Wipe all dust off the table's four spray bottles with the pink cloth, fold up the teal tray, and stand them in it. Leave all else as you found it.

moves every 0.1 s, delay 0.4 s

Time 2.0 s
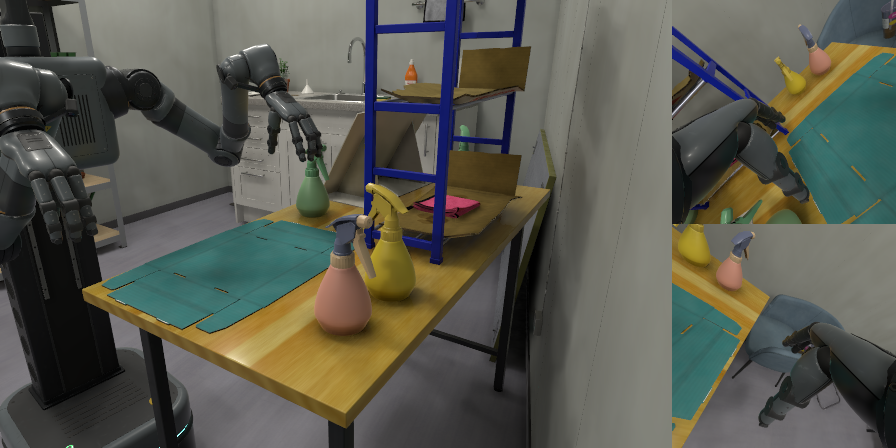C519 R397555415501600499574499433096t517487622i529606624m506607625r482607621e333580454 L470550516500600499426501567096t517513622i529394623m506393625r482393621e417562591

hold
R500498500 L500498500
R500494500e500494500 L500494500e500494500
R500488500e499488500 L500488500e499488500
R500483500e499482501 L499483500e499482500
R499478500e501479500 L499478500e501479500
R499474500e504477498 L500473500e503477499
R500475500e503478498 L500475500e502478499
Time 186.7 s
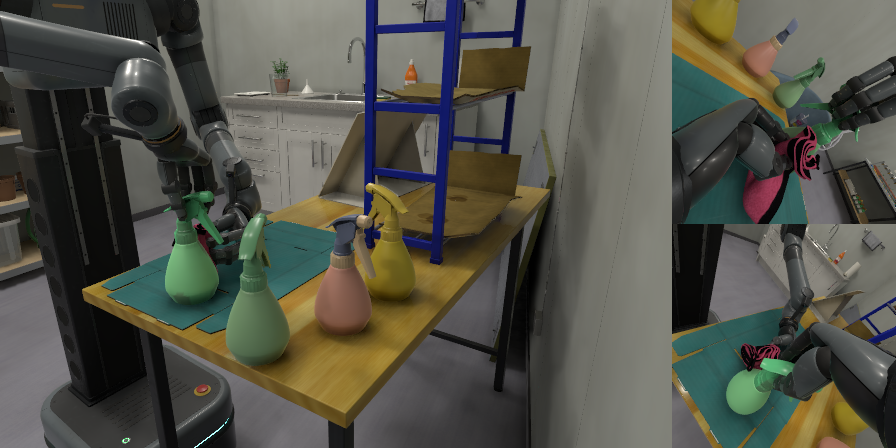C519 R434559440501600500519500598010t515530624i524557625m506557625r486558621e350482402 L436582454439510421421478558005t510472623i524452624m506449627r487453620e409542582

L503489496500502499500
Rt507540482 L504511502501503498500
L506523505501504498500
L506524506501504498500
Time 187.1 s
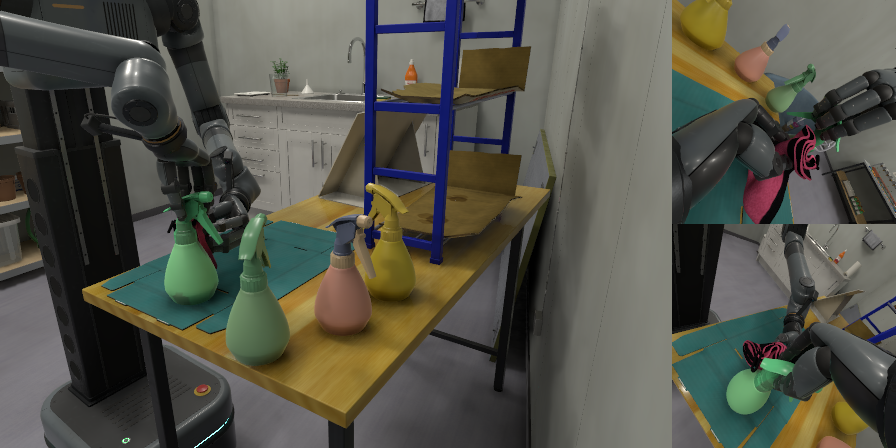C519 R434559440500600500520500598010t515530624i524557625m506557625r487557621e350482402 L436573451440509421421477557005t510472623i524452624m506449627r487453620e410541582

L503508498501504498500
L500488489501504498500
L500476486501504497500
L501474488500504497500
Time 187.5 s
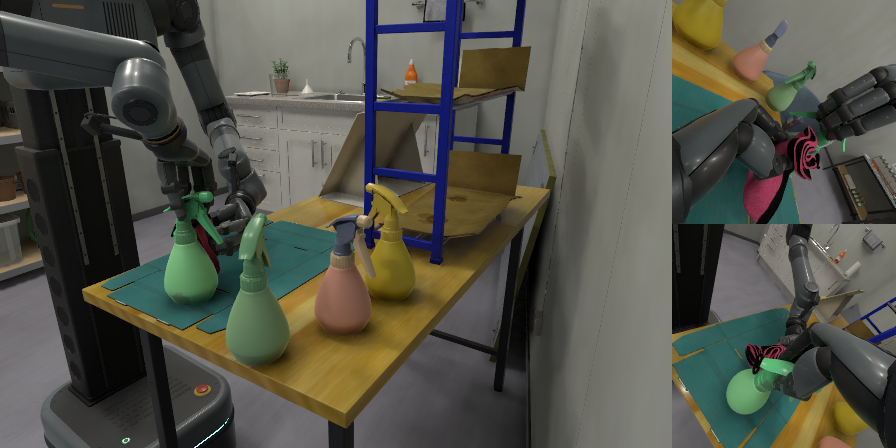C519 R434559440500600500519500598010t515530624i524557625m506557625r486557621e350482402 L438579452435512425424479562005t511472623i524452624m506449627r487453620e416540581

L503491494500504498500
L506513501500504498500
L509526504500504497500
L508528503500504497500
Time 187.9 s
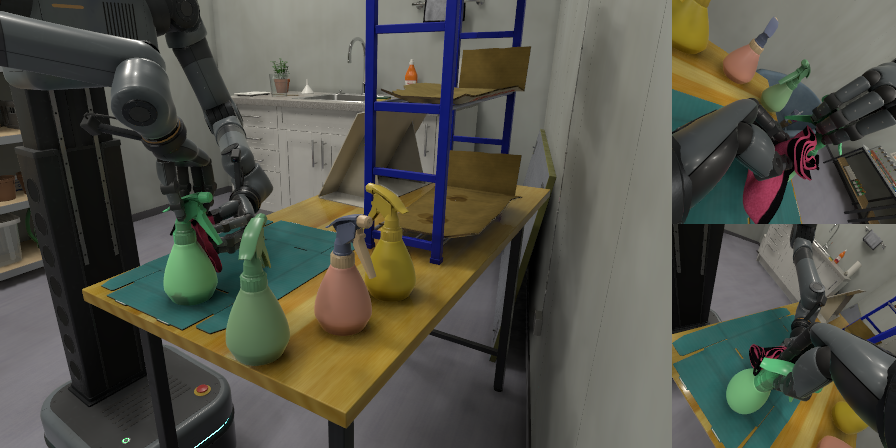C519 R434559440500600499520500598010t515530624i524557625m506557625r487557621e350482402 L438573448432515428427481565005t511472623i524452624m506449627r487453620e420540580

L503512497500504498500
L497490491500503499500
L493479489500502499500
L493478490500502499500
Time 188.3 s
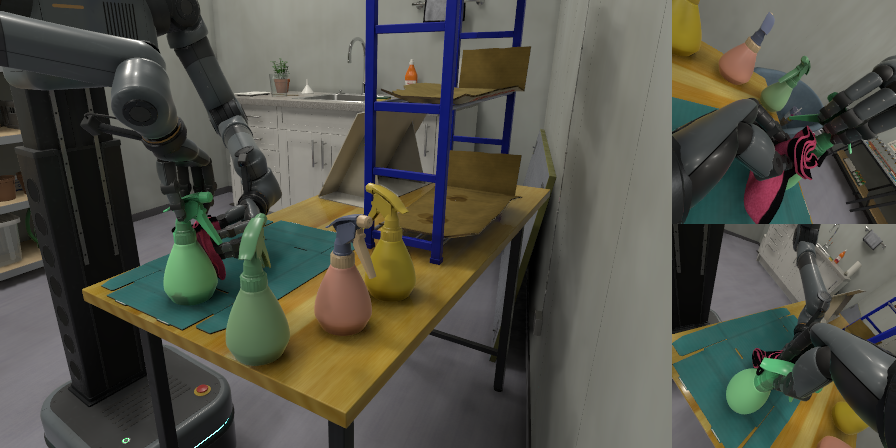C519 R434559440500600499520501598010t515530624i524557625m506557625r487557621e350482402 L441580449428518433430484570005t511473623i524452624m506449627r487453620e424539576

L500494496500503498500
L508513500499505498500
L512525499499505498500
L511526497499505497500
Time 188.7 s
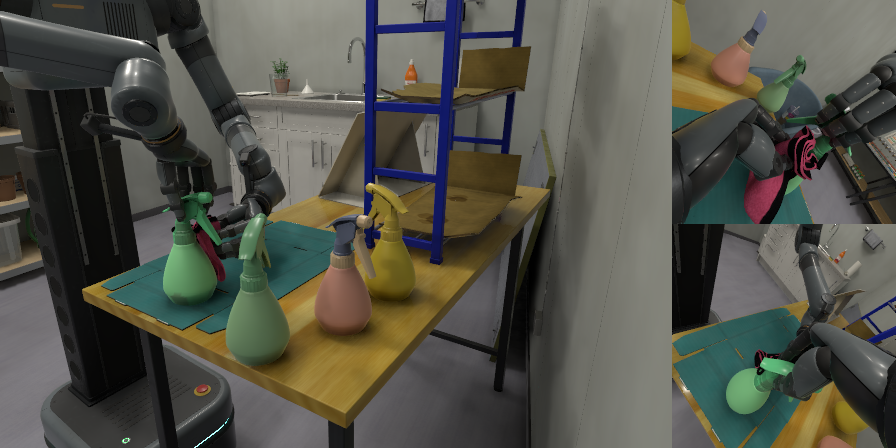C519 R434559440500600499520501598010t515530624i524557625m506557625r487557621e350482402 L440574446426520435433485572005t511473623i524452624m506449627r487454620e427538575

L504512496499504497500
L496493496
L491482496501500500500
L490481497501498501500
